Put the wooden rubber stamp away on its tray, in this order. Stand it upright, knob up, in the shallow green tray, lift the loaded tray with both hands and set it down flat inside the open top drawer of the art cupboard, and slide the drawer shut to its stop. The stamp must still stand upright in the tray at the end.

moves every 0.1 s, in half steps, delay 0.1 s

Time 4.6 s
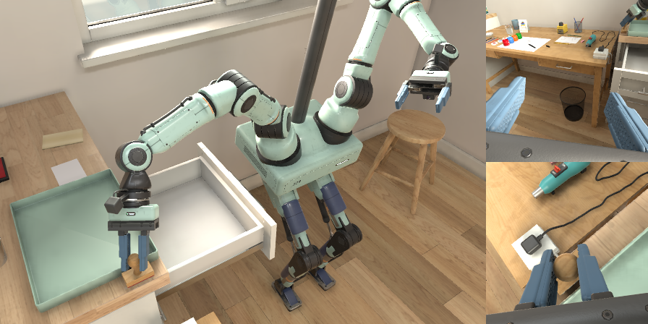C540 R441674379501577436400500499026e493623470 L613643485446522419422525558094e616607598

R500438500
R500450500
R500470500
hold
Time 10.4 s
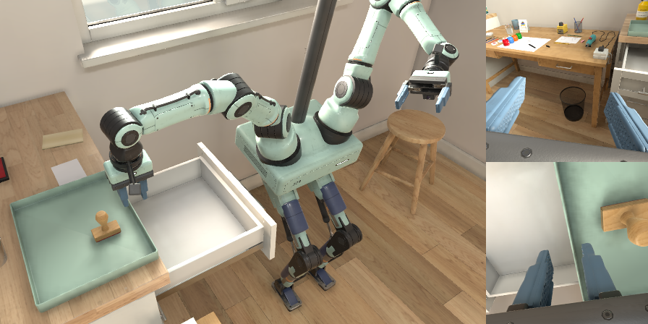C540 R432671427491598515415500448033e491625469 L613643485446522419422525558094e616607598

R496518498
R495536497
R493550496
R495558497
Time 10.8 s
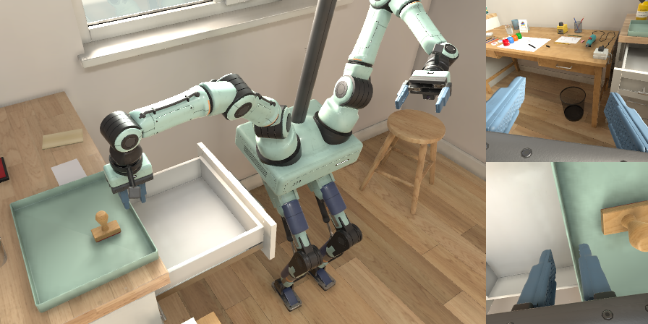C540 R431674427491598515415500448029e491625469 L613643485446522419422525558094e616607598

R496556498
R498546499
R500534500
hold
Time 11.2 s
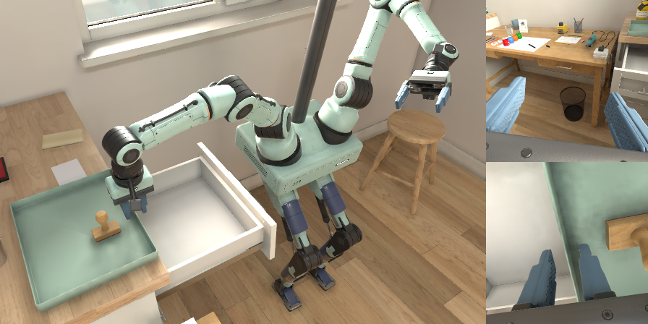C540 R430683427491598515415500448029e492626468 L613643485446522419422525558094e616607598

hold
hold
hold
R500500500500500500470
hold
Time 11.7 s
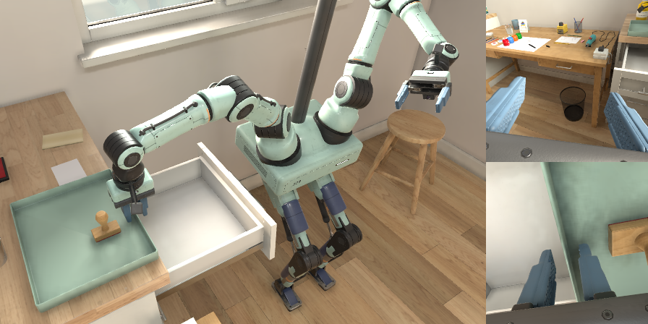C540 R430684427491598515415500448029e492626468 L613643485446522419422525558094e616607598

hold
hold
L498500499500500500460
R505500503500496500500 L488502496503500499460
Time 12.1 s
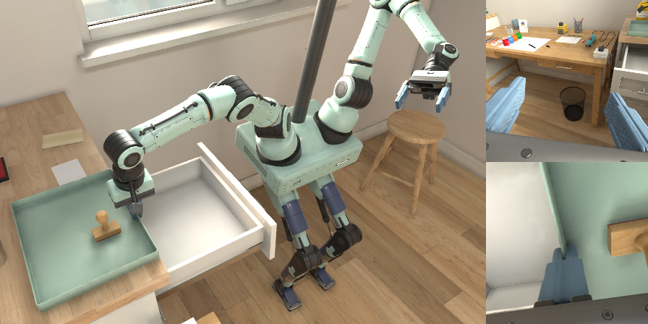C540 R430684427491598515415500448002e492626468 L613643485446522419422525558094e616607598

R513500509500490500500 L473506488505502498460
R527500517500480500500 L446512478509502496474
R539500528500470500500 L419518465514504491500
R545500535500462500500 L394524457519506490500
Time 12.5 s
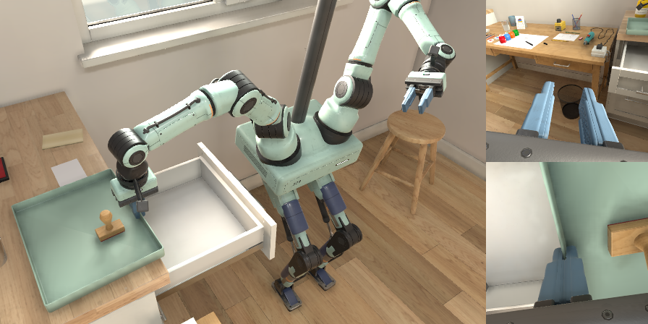C540 R433684428490598514418500442002e494624470 L608644483446526420423524559032e616607597

R543500543500456500500 L379528451522506489500
R534500546500454500500 L372530447522506489500
R522500548501452498500 L368528445522506489500
R511500547501452498500 L366528446523506487500
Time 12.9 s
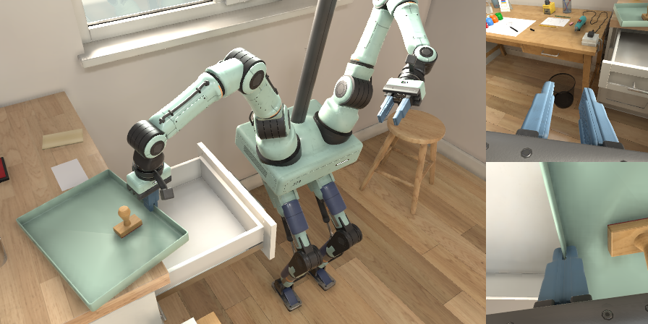C540 R439684436486598511436500423002e498612483 L587649474445539426427521565032e617604589

R502500547501452498500 L367528447523506487500
R496500541500456500500 L377526450522506489500
R494500537500460500500 L389524454518506492500
R489500533500464500500 L399520459517504493500
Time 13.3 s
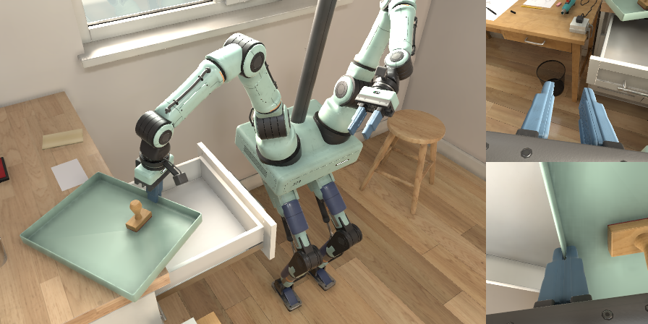C540 R439684443484598507458500409002e498607491 L567654466446552434431518570032e619602574

R486500531500468500500 L411516463514504494500
R484500530500470500500 L420510466512504495500
R482500529500472500500 L424510468512502495500
R476500532500470500500 L417514464512502495500
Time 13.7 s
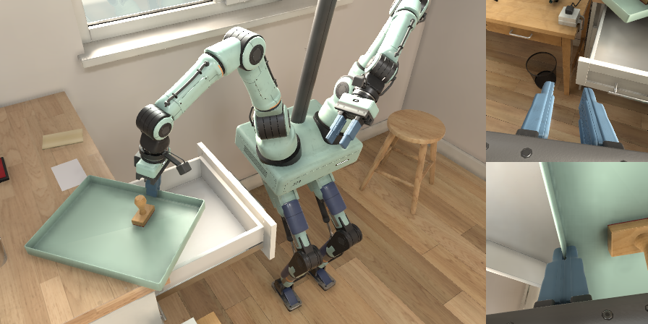C540 R437684447483598505472500404002e498606495 L555656461446558439433515573032e622603562

R468500538500464500500 L399520459515502492500e468514390
R461500543500458500500 L381526454516504491500e435508388
R457500545500454500500 L373528454516504491500e406504397
R456500544500454500500 L367528456516504491500e385506409
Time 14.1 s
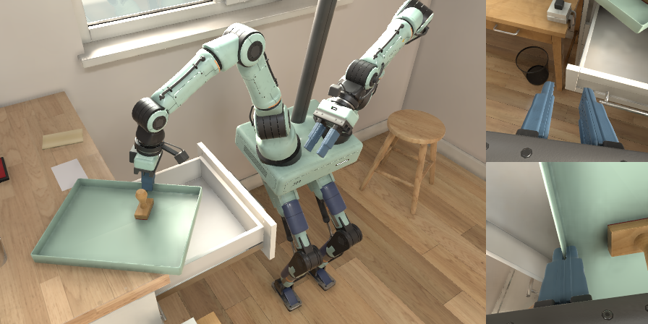C540 R433684453482598501493500400002e497605498 L539659455447565446436511576032e620606545

R457500545500454500500 L367528456516504491500e377514416
R462500545500452500500 L364528457516504491500e373524420
R468500546500452500500 L365528455516504491500e365534425
R473500547500452500500 L364530457515504492500e356542434
